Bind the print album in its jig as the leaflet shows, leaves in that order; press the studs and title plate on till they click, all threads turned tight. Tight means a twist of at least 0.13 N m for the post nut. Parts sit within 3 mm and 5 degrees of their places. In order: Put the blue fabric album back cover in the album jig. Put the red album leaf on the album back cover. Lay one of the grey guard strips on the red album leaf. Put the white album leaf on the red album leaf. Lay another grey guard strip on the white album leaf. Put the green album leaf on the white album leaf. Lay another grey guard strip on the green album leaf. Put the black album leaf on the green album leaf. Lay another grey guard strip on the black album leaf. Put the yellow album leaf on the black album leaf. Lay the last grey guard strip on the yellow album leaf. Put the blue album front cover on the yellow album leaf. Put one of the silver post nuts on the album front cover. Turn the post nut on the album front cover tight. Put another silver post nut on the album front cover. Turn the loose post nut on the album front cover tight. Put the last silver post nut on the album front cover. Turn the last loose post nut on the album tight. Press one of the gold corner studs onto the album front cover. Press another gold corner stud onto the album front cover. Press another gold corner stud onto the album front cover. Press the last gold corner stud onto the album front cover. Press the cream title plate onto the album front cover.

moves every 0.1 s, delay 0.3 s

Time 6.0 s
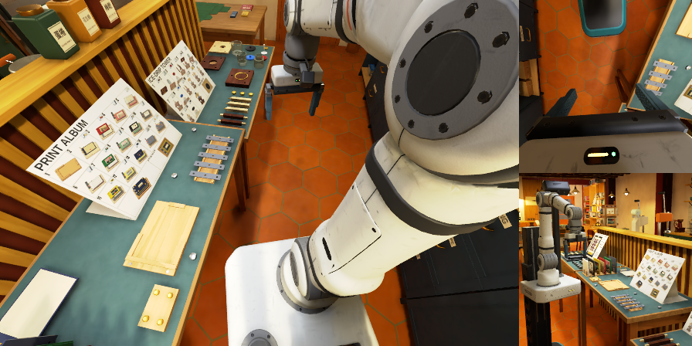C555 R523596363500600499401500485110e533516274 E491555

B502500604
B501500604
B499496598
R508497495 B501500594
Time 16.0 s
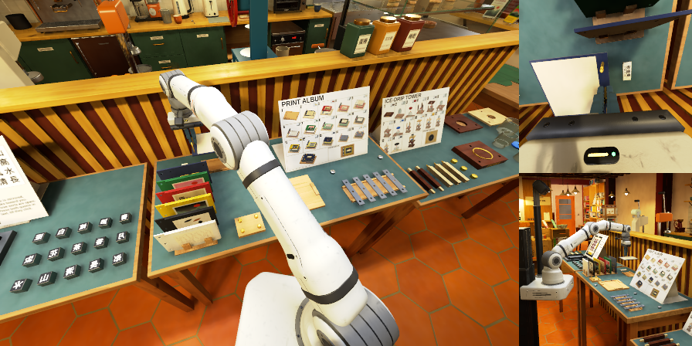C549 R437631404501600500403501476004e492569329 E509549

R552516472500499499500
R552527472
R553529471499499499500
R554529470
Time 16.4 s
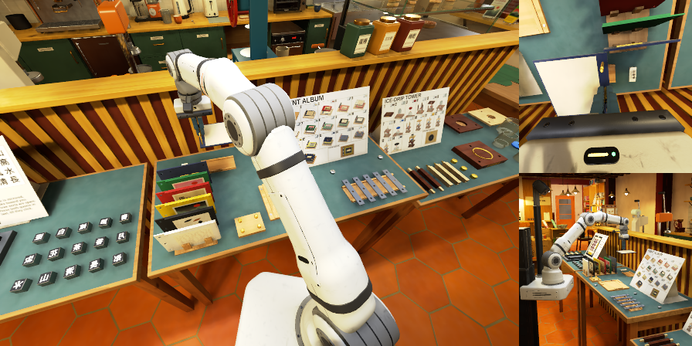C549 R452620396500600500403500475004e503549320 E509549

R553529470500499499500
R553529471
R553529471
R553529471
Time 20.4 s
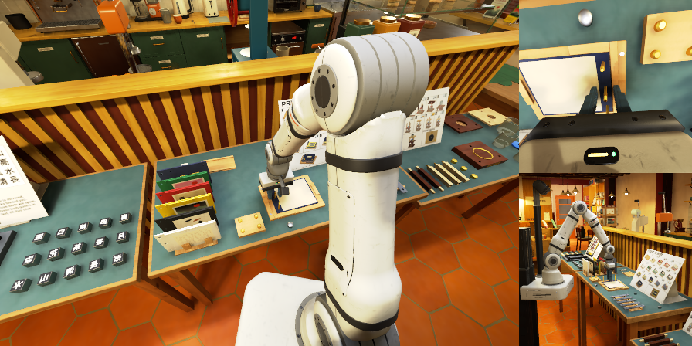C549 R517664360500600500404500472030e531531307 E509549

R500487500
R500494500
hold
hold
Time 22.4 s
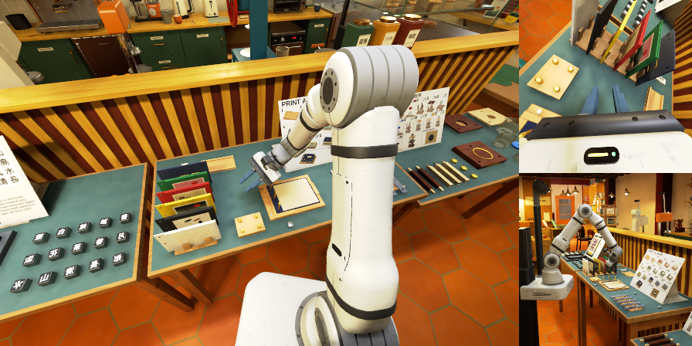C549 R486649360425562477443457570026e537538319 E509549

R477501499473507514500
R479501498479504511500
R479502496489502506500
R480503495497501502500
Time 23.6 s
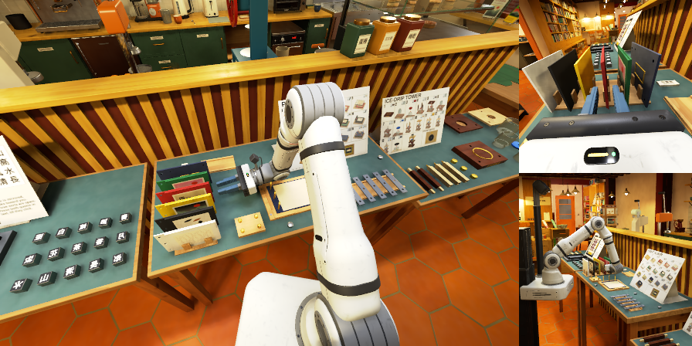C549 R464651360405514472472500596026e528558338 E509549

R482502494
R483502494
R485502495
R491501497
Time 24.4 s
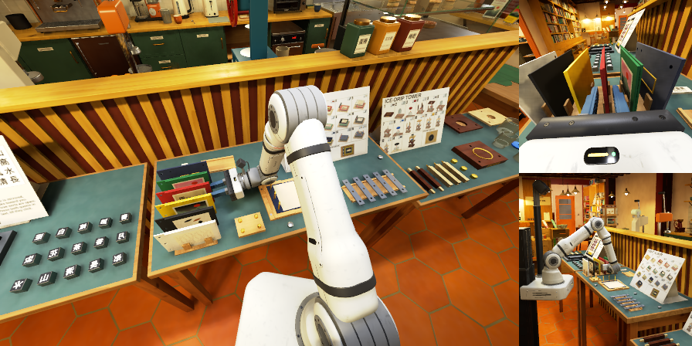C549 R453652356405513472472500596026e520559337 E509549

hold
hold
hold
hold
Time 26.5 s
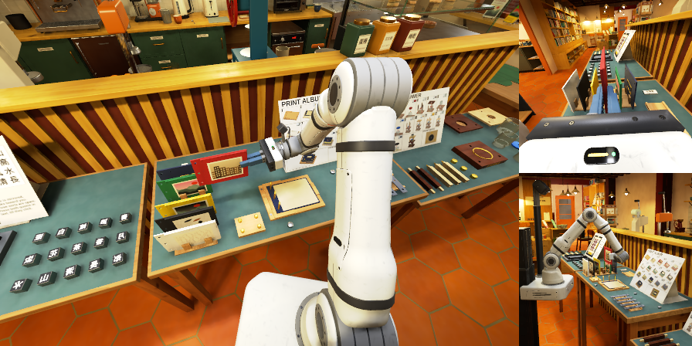C549 R489624367405513472472500596006e543543325 E509549

R538508503466501490500
R540515503462502489500
R542516502462502488500
R543517501462501487500
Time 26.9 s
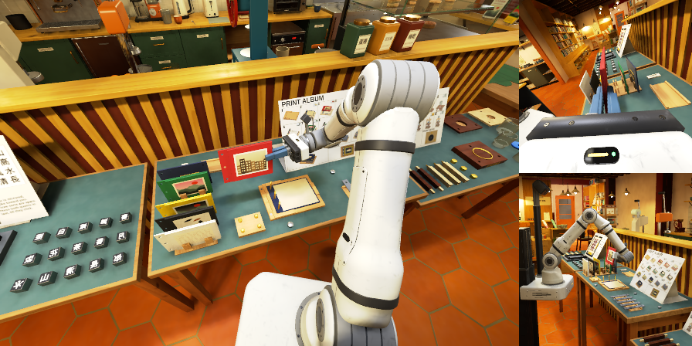C549 R508621370406513469474530592006e553544326 E509549

R543517502463501487500
R542517502463501487500
R540517501463501486500
R536518501466501486500
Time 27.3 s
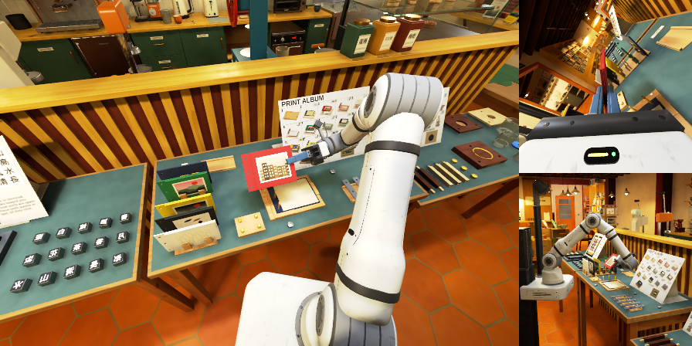C549 R527629371407511464486579559006e563551332 E509549

R531520501472500488500
R519525501484500494500
R508529501495500498500
R502527500
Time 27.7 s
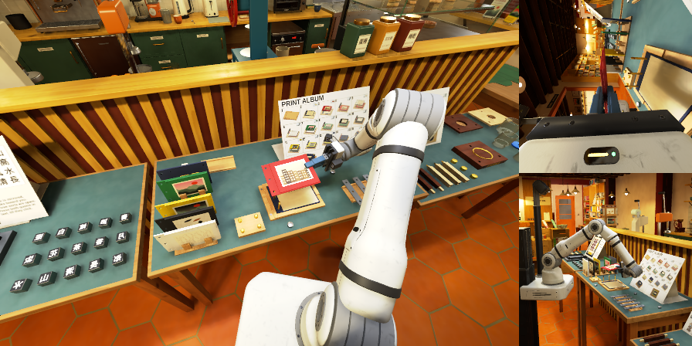C549 R544636372409510460506599511006e574561336 E509549

R501521499500500500500
R500511499
hold
R500500500
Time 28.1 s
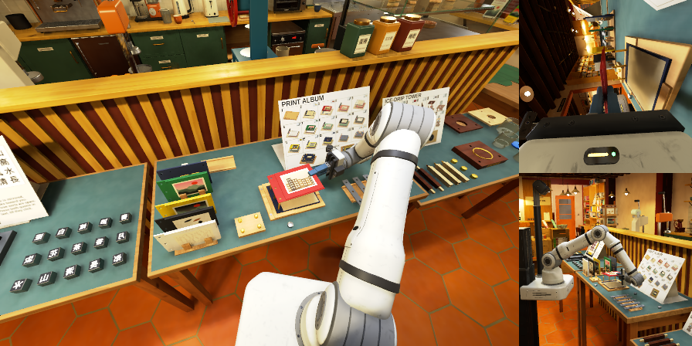C549 R548648372409509459509600502006e578570341 E509549

hold
R500500500
R499501500
R499502500
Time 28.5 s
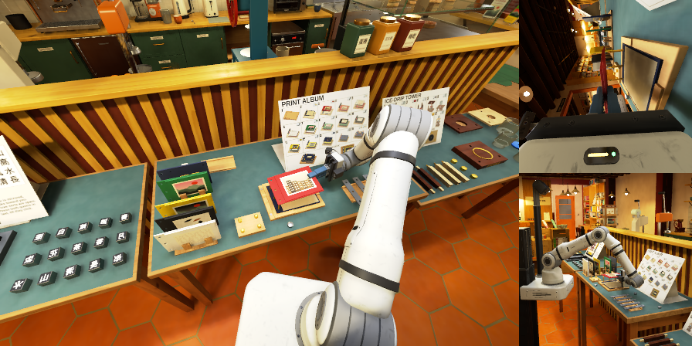C549 R548650372409509459509600502006e579572342 E509549

R500503500501500500500
R500504499
R500504499
R500504500500500499500
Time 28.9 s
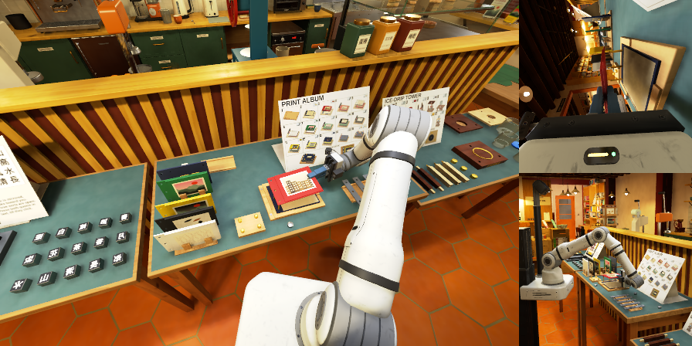C549 R548651372409509459509600502006e579573342 E509549

R500504500
R500504500
hold
hold
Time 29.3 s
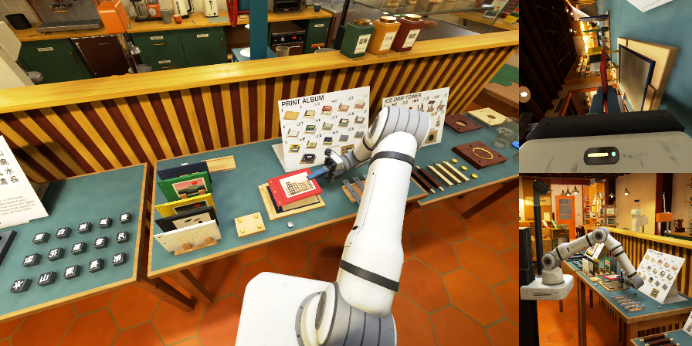C549 R548653372409511459510599503006e579573342 E509549

hold
hold
R499501499501500499500
R499503499501500498500
R499506499501500496500
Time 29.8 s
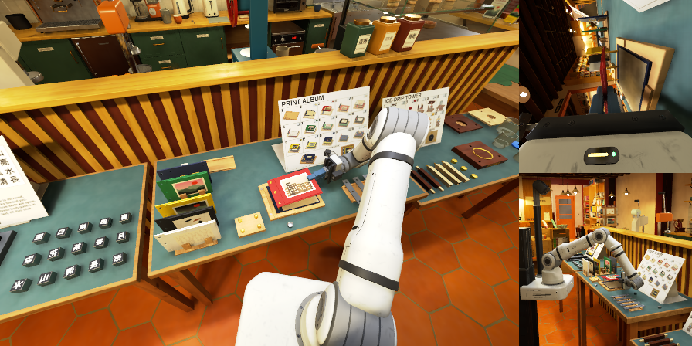C549 R548654372409511459511599503006e579574343 E509549

R499507500501500496500
R499507500501500496500
R499507500501500496500
R499506499501500496500
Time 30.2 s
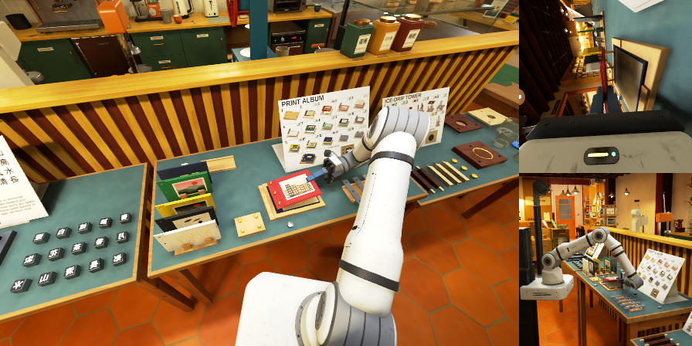C549 R547656372410515459515599504006e578573342 E509549

R500504499
R500502500501500499500
R500501500500500499518
hold
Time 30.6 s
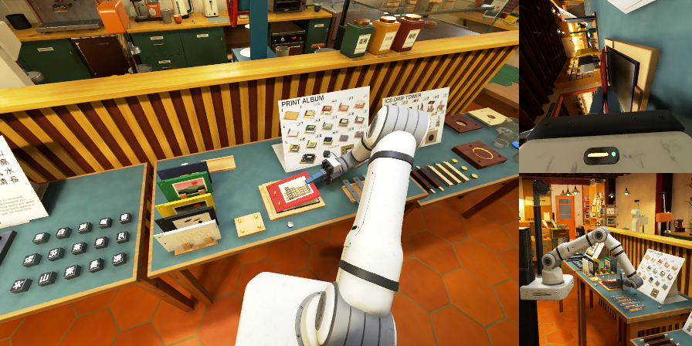C549 R547658371411521459520598506006e578573342 E509549

hold
hold
R500499500
hold
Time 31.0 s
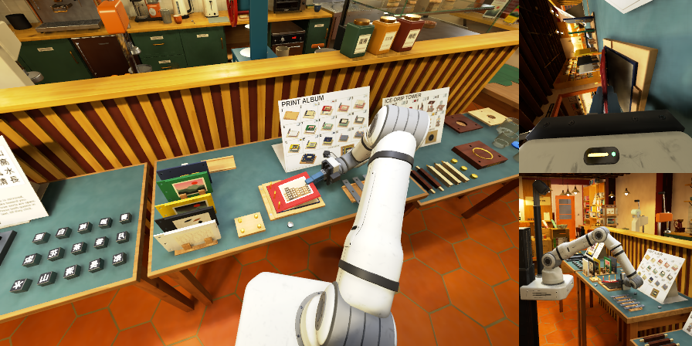C549 R547659371411521460521598506011e578573342 E509549

hold
R502501500501500498500
R504502501502500495500
R506503502503500491500
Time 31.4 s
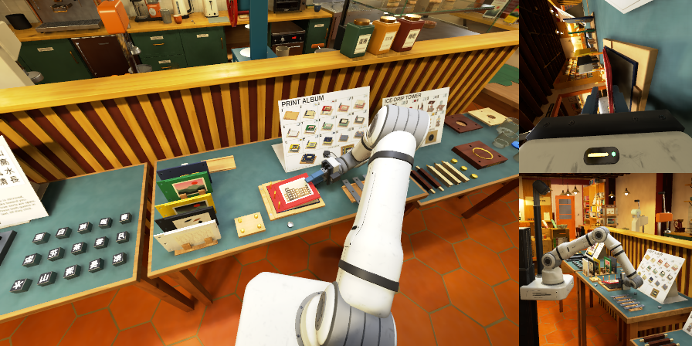C549 R547659371411522459521598506024e578573342 E509549

R508504502504500488500
R509505502504500487500
R510505503504500486500
R509505503504500487500
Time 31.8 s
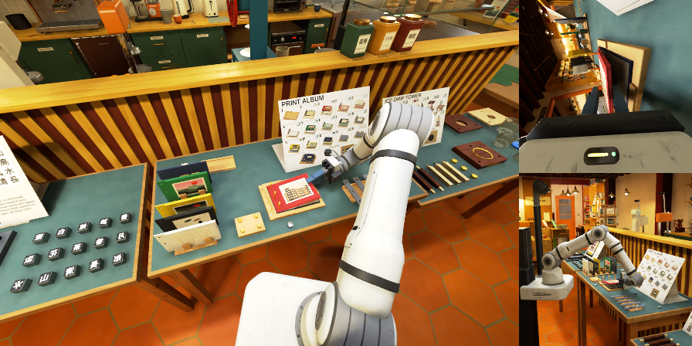C549 R549660372414532460531595509024e577570341 E509549

R507503502503500489500
R507501502502500493500
R506499502501500496500
hold
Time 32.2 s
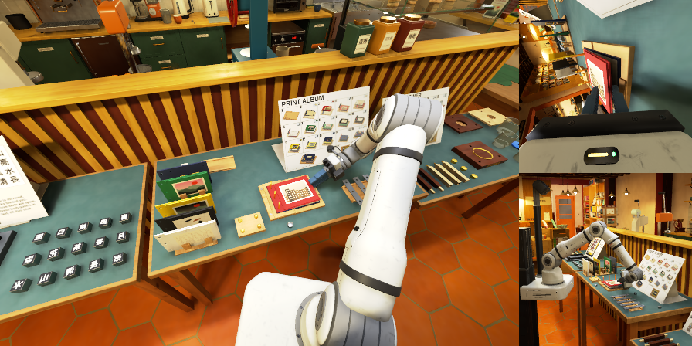C549 R553662373422550463548586514024e576564338 E509549

hold
R500500500
hold
R501498500
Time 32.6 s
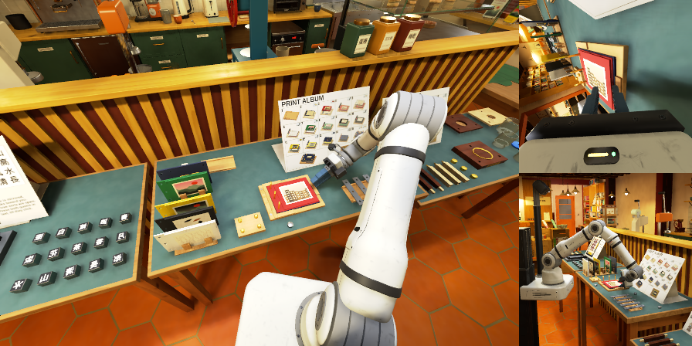C549 R555662374425555463553583515024e575562336 E509549

R506492503
R512484505501500499512
R517479502503500494500
R521478497505501487500
R532487494509501477500
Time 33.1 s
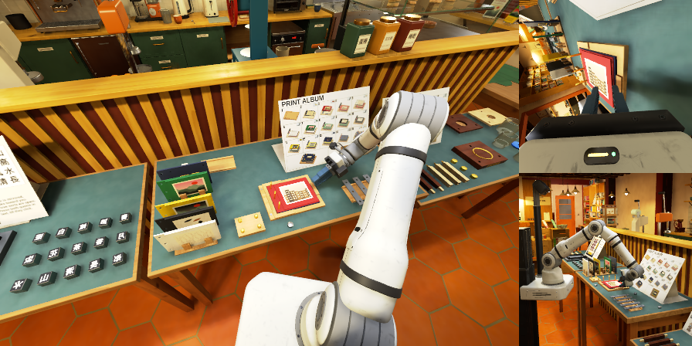C549 R557660375425555464553583516024e576562336 E509549

R545498492513502468500
R553501491516502463500
R554501491516502463500
R548502493515503465500
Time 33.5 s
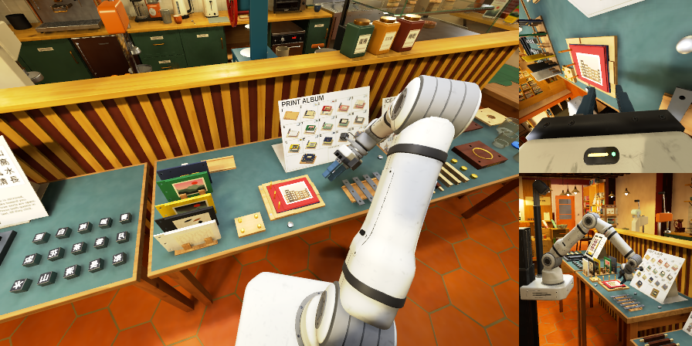C549 R569653374441576471573565523036e575551327 E509549

R540505495514502469500
R526511497509501481500
R513517498503500493500
R506514499500500498500
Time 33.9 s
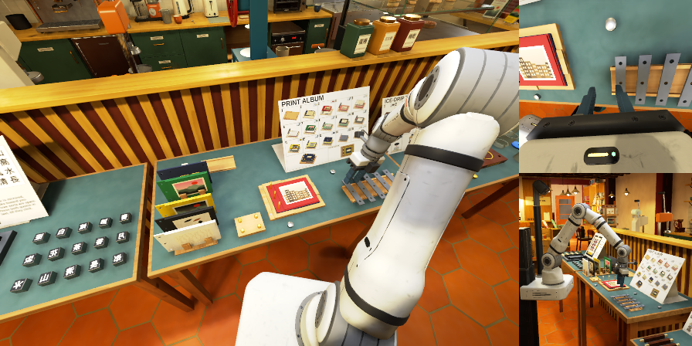C549 R590655370488599494595513528036e569536312 E509549

hold
hold
hold
R500511501
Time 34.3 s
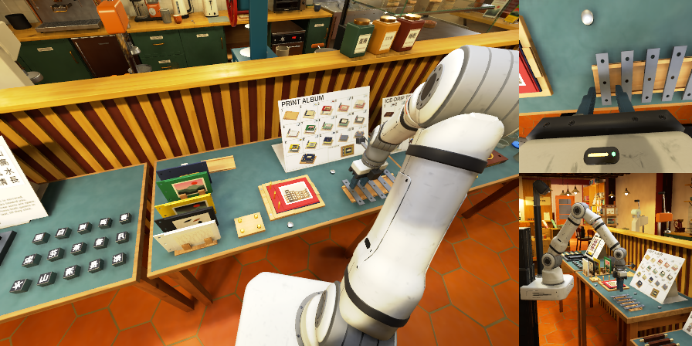C549 R596660369499600499596501528036e568535310 E509549

R499520500
R499523500
R499519500501500500500
R500511500
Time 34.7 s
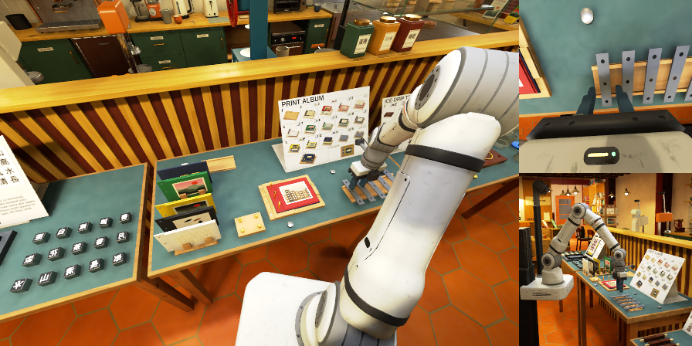C549 R596663369499600499596501528036e569536312 E509549

hold
R500500500
R500500500500500500464
hold
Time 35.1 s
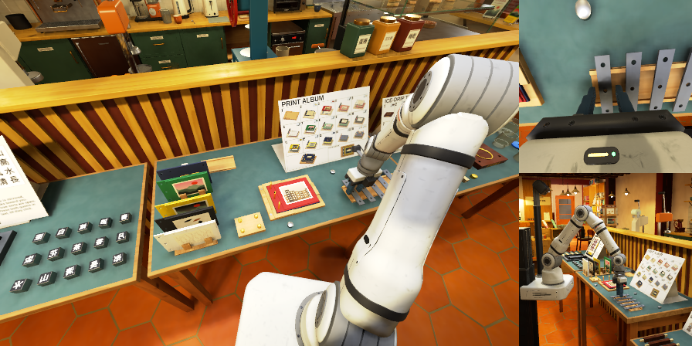C549 R595670369499600500596501528036e571539315 E509549

hold
hold
hold
hold
hold
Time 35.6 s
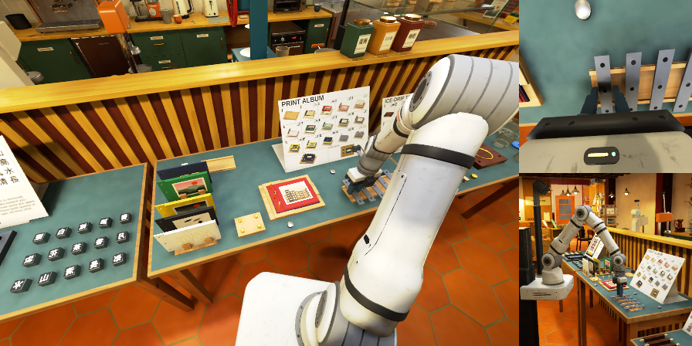C549 R596670369499600500596501528024e571539316 E509549

hold
R500490500
R498480499500499500500
R493474499500494499500
R486474498500487500500
R478480498500475500500
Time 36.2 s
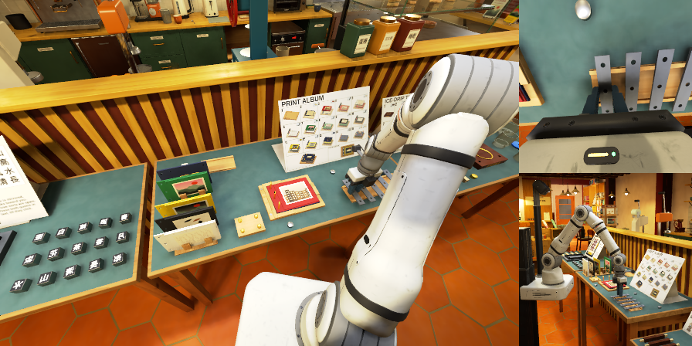C549 R595668369499600499596501528023e570539315 E509549

R471487496499466500500
R467492496499462500500
R466493496500461501500
R466493496500461501500
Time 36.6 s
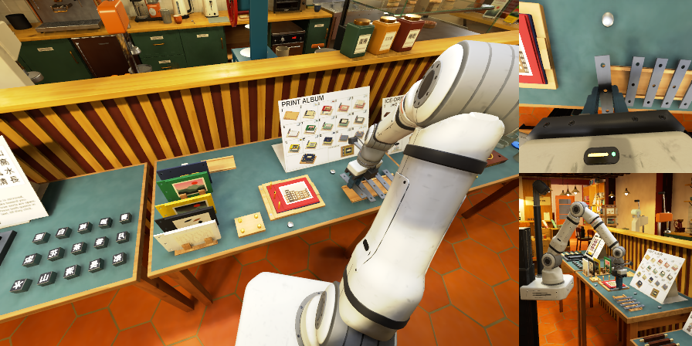C549 R590658369500600500588500548023e565533308 E509549

R466494496500461500500
R466494496500461500500
R466493496500461501500
R465493496499461501500
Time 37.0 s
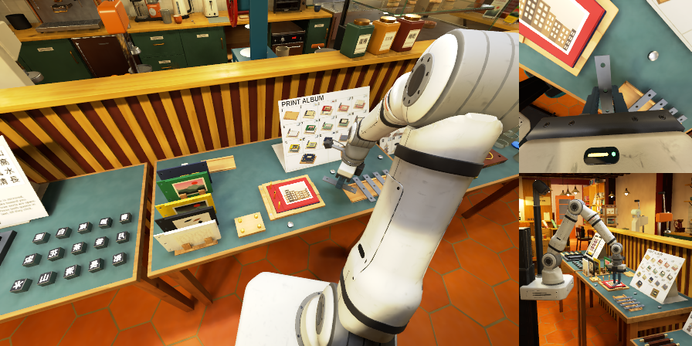C549 R575654367500600499546500589023e557529304 E509549

R465494496499461500500
R466494496500461500500
R466493496500461501500
R466493496500461501500
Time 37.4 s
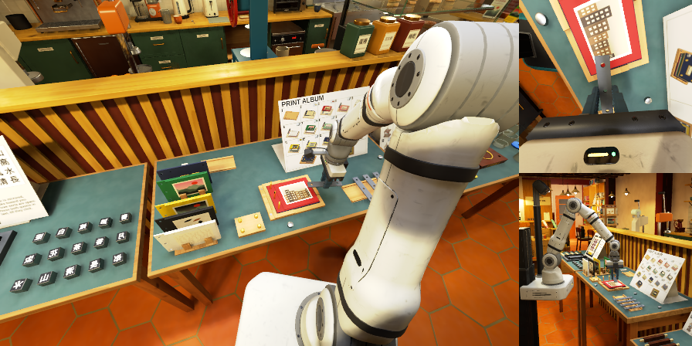C549 R560652365500600499488501599023e550527301 E509549

R466494496499461500500
R466494496499461500500
R467494496500461501500
R469495496500461501500
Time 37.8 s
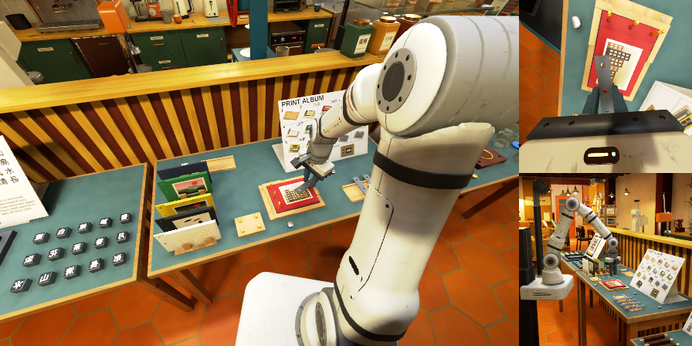C549 R545649363500600499434501575023e545525297 E509549

R472495497500461500500
R475497498500461500500
R477500497500464501500
R477507497499476501500
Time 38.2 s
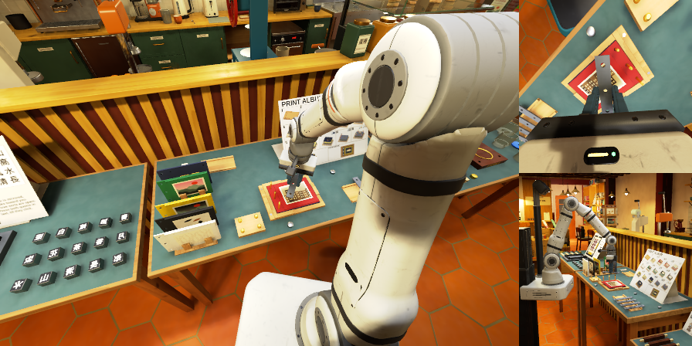C549 R531647362500600499403501525023e540524295 E509549

R478515498499489500500
R486519499500496500500
R496519499
R501511499
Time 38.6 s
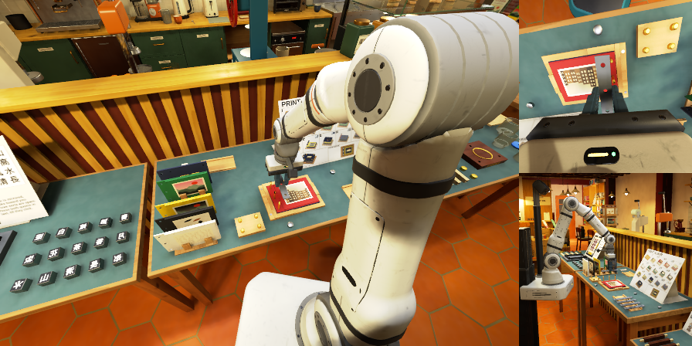C549 R520647360500600499403500475023e536525295 E509549

hold
hold
hold
hold
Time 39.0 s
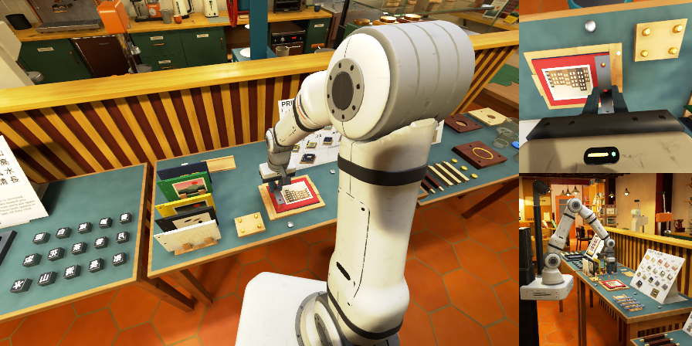C549 R517654360500600499404500472023e533527300 E509549

R499501500
R499503500501500500500
R500504501
R500504500
R500504500
